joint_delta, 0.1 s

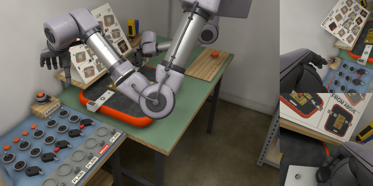R joints -5 -4 76 -38 -48 61, 420 -301 75, 0 1 -100, 73 -68 -1, 31, tips 15 23 124, 23 70 125, 5 68 125, -12 43 55, -28 40 51. L joints 10 36 124 52 -89 -18, 475 325 405, 6 7 -100, -74 67 0, 96, tips 15 12 123, 26 -105 124, 5 -106 125, -16 -106 122, -40 -102 103. Torso joints 658. Base. Camera -11 948 893, 25 -74 -62, -95 -30 -3

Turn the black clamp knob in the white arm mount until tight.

R567469412402336789485t503530490i499483496m500486495r500500500l500500500 L500499500500499500500t500500500i500500500m500500500l500500500 B500500500
